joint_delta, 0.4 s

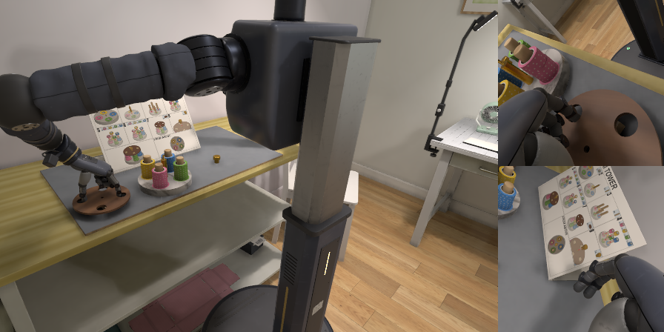R joints 63 60 -57 113 89 -67 -12, 495 -197 248, 0 0 -100, 52 86 0, 54, tips 15 12 125, 24 81 125, 7 82 126, -10 40 66, -22 40 59. L joints 60 76 -91 88 123 -68 -112, 373 395 39, 0 0 -100, 32 95 0, 54, tips 15 1 125, 15 -92 126, 6 -44 72, -10 -40 64, -21 -39 58. Torso joints 765. Base. Camera -491 569 550, 67 -59 -45, -64 -77 4

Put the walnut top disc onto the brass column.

R500501500500500501499501t500500500i500500500m500499500r500500500l500500500 L525520518537489464529485t500492501i500507501m500500496r500500496l500500496 B500500500
